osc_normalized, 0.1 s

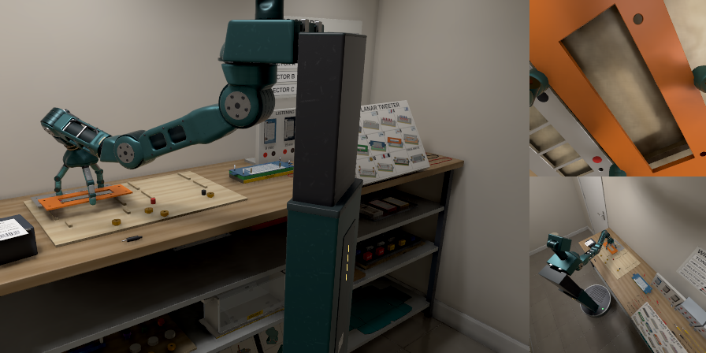R 655 -43 51, 0 0 -100, -4 100 0, 129, tips 0 -72 154, 66 38 152, -60 35 153. Base. Camera -350 898 503, 38 -88 -29, -92 -40 2

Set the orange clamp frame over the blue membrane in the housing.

[0.004, 0.000, 0.061, 0.000, 0.000, 0.000, -0.54, 0.000, 0.000, 0.000, 0.000, 0.000, 0.000, 0.000, 0.000, 0.000, 0.000, 0.000, 0.000]
